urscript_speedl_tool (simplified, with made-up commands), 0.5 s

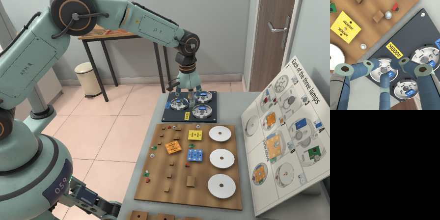R 28 525 704, 0 100 0, -10 0 99, 23, tips 0 -20 146, 16 10 146, -17 9 146. Base. Camera 617, -9 61 79, 99 14 0

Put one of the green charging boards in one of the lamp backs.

speedl(in_tool([0.065, -0.057, 0.004, 0.00, 0.00, 1.46]), a=5)
rq_move(211)
set_thumb([0.000, 0.000, 0.000])
set_index([0.000, 0.000, 0.000])
set_middle([0.000, 0.000, 0.000])
set_base([0.000, 0.000, 0.000])
